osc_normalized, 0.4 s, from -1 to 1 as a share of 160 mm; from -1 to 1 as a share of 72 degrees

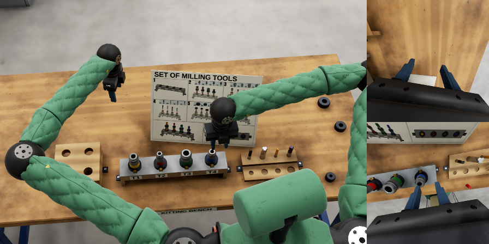R 511 98 984, 0 0 -100, 10 -99 0, 36. L 802 478 952, 0 0 -100, 97 -23 0, 65. Base. Camera -387 272 2426, 57 -3 -82, -5 -100 0

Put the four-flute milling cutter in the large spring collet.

[0.073, -0.578, -0.056, 0.000, 0.000, 0.000, 0.35, 0.001, -0.008, 0.003, 0.000, 0.000, 0.000, -0.19, 0.000, 0.000, 0.001]
